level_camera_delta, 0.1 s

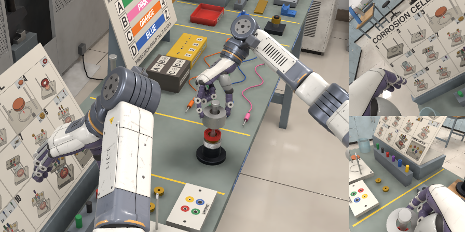R 128 834 1211, 10 87 -49, -98 1 -20, 34, tips 14 13 124, 14 80 125, 6 45 63, -11 43 56, -22 42 51. L -149 676 778, 0 100 0, 97 0 -24, 96, tips 15 12 123, 21 -106 124, 4 -106 125, -13 -107 122, -28 -104 102. Base. Camera 977, 2 57 82, 100 -3 0

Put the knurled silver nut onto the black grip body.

R500528500500500500484t502524496i503476496m500500500r500500500l500500500 L500500500 B500500500
